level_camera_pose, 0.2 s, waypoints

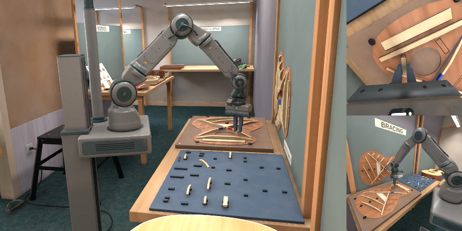R 289 423 1417, 0 100 1, -85 -1 53, 11. Base. Camera 482, -1 24 97, 100 3 0
R572606604500600501415499553011 B500500500

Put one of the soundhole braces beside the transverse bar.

R572609604500600501415500553008
